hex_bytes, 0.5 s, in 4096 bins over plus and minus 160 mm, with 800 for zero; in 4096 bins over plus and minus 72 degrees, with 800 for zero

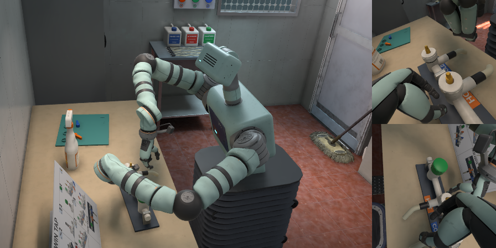R -51 831 1130, 37 85 39, -50 53 -69, 16, tips 13 20 104, 13 59 105, 5 36 63. L -137 915 1061, 44 90 0, 35 -17 -92, 7, tips 13 -25 104, 13 -53 105, 5 -36 62. Base. Camera 973, 4 50 86, 100 -8 0

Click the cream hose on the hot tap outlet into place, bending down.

9038B97FC72F63D4F7CB8800800800800800800800800800800800800800800800E8E800800800800800800800800800800800800
